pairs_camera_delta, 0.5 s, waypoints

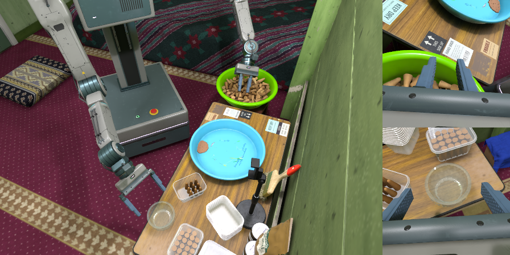R -143 254 882, 61 78 14, -66 59 -47, 110. L 262 -189 1260, -15 99 0, -98 -15 -8, 32. Camera 927, -5 -65 -76

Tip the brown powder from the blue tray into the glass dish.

R: position x=+0 y=+0 z=+0 | L: position x=-30 y=+55 z=-36 rotation rx=+3.5 ry=-34.4 rz=-6.2
